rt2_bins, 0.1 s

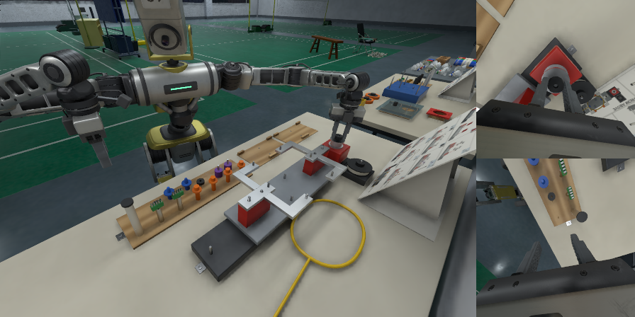R 330 -268 245, 0 0 -100, 100 9 0, 58. L 406 525 137, 0 -1 -100, 67 74 -1, 29. Base. Camera 879 -180 559, -72 38 -58, 47 88 1

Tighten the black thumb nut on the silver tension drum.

0 128 128 128 128 128 128 121 128 128 128 128 128 128 211 128 128 128
